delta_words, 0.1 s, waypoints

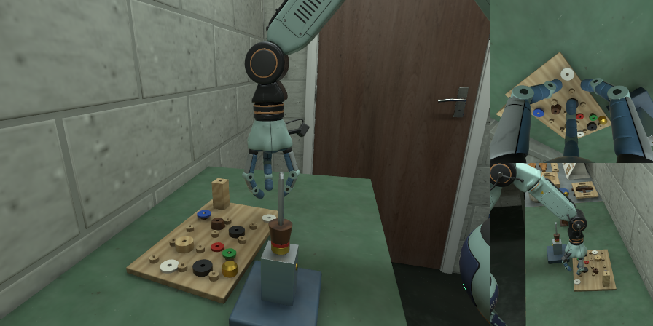R 47 241 572, 2 100 -1, 2 -1 -100, 34, tips 0 -25 147, 22 13 146, -21 12 147. Base. Camera 1190, -1 30 95, 100 2 0

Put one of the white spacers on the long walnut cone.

R down 25 away 7 tipaway 0 open 1t500499500i500500500m500501500 B500500500
